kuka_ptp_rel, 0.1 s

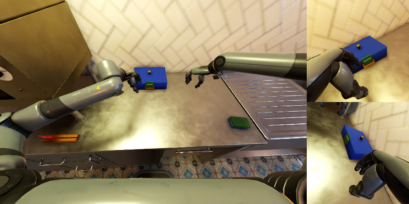R joints 93 83 -102 106 116 -32 -20, 607 -242 1041, 2 3 -100, 67 74 4, 41, tips 17 18 123, 26 75 124, 6 75 125, -15 75 121. L joints 42 61 -47 125 42 -65 73, 573 92 1056, 3 -31 -95, -100 4 -5, 59, tips 16 -9 123, 27 -85 125, 6 -85 124, -13 -40 66. Torso joints 717. Base. Head 0 52. Camera 126 0 1466, 62 0 -78, 0 -100 0

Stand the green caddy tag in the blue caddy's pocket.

R: GRIP(41.0)
L: PTP_REL {A1 -2.07, A2 3.16, A3 1.78, A4 3.88, A5 1.03, A6 -0.94, A7 0.88}
